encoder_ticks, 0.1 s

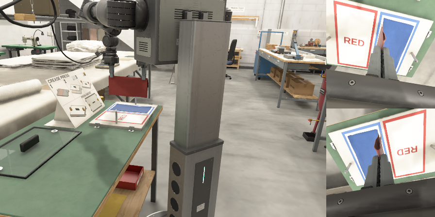R joints 96 8 -111 104 -69 1 140, 461 -62 251, 0 0 -100, -71 71 0, 3. L joints 94 2 -115 65 -69 14 18, 607 84 252, 0 -1 -100, 70 -71 0, 3. Torso joints 928. Base. Camera -848 683 553, 78 -54 -31, -55 -83 3
3137,2136,785,3231,1265,2058,3646,3,3120,2076,741,2782,1263,2213,2257,3,928,0,0,2048

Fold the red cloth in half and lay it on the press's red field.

3137,2135,785,3231,1264,2058,3647,5,3120,2077,741,2784,1263,2212,2257,5,928,0,0,2048
